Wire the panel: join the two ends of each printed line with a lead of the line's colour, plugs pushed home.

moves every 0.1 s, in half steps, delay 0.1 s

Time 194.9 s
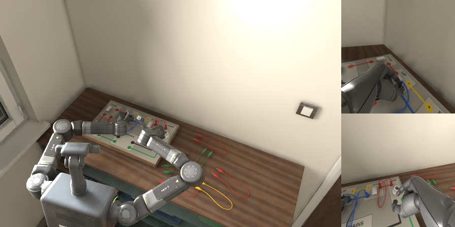C548 R480844529470582548586501551011t515528624i515566625m507544575r490540566l478539560e528804437 L443866576550568554572503430000t519464624i517445624m506457569r490459561l478460556e361830519

L497498499t500498500i500501500
L497498499t500501500i500499500m500500499r500500499
Lt501501500m500500499r500500499
Lt501502500i500498500
Li500498500
Li500498500
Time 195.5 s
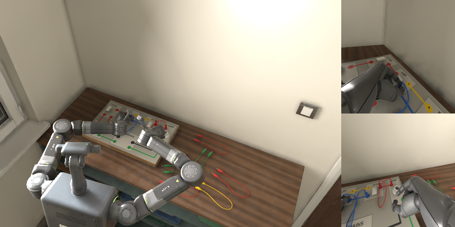C548 R480844529470582548586502551011t515528624i515566625m507544575r490540566l478539560e528804437 L443866576550568554572503430002t519466624i517442624m507457569r490459561l478460556e360830519

hold
L496496496t500502500i500499500
L489486487t498508500i499491501m500500502r500500502l500500501
L480474479t497512500i498487501l500500502
L470458466t497510500i498488501m500500502
L461446459m500500502r500500502e462468499
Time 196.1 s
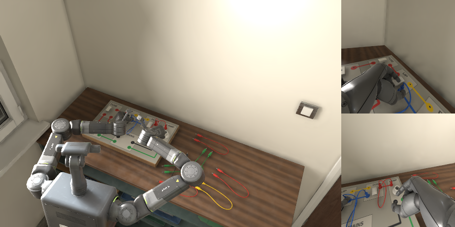C548 R480844529470582548586502551011t515528624i515566625m507544575r490540566l478539560e528804437 L440862573550568554572503430019t517477624i515430625m507457571r490459563l478460557e357828519

L456436453m500500502r500500502l500500501e458462496
R500496500500498500500t500497500i500503500 L454434454499500503500t499494500i500503500m500500503r500501503l501501502e457460495
R508484512503494501500t500495500i500504500 L468442471493506508500i500505500e468464494
R519476524505488502500 L481454494484514517500
R530474538506484504500 L490460512480520523500
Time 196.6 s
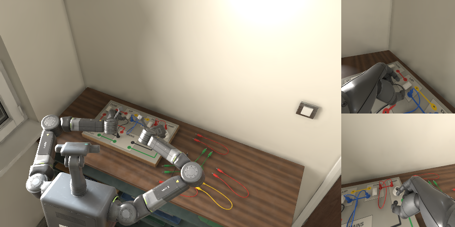C548 R482842531468582548584501554017t515524624i515569625m507544574r490540566l478539560e529804436 L432848565548572550569504428014t515473624i515432625m507457574r490460566l479461559e348819518

R534482541506484504500 L487466518479522526500t500490497i501511497m500500498r500499498l500500499
R526490529 L484468521481522525500t500498499i500503499m499500500r500499500l500501500
L481474525481520525500t501491498i501510498m500500498r500500498l500500499
L479478526482520527500t500502501i500498501m500500501r500500501l500500501
L478480527483520529500t501494499i501505499m500500499r500500499l500499499
